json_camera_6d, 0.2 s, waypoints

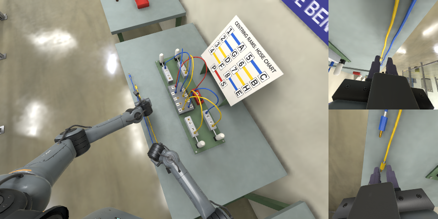R -9 297 858, 13 47 87, 68 -68 26, 20. L -151 -54 978, -23 -24 94, -93 35 -14, 20. Base. Camera 970, 0 -36 -93
{"right": {"position": [-0.009, 0.297, 0.858], "rotation": [-0.719, -0.563, 0.408, 0.683, -0.681, 0.263], "gripper": 0.020}, "left": {"position": [-0.151, -0.054, 0.978], "rotation": [0.294, 0.905, 0.307, -0.928, 0.347, -0.136], "gripper": 0.020}, "base": [0.000, 0.000, 0.000]}

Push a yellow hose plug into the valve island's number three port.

{"right": {"position": [-0.006, 0.302, 0.863], "rotation": [-0.625, -0.645, 0.440, 0.772, -0.593, 0.229], "gripper": 0.020}, "left": {"position": [-0.151, -0.054, 0.978], "rotation": [0.297, 0.905, 0.303, -0.927, 0.350, -0.136], "gripper": 0.020}, "base": [0.000, 0.000, -0.001]}
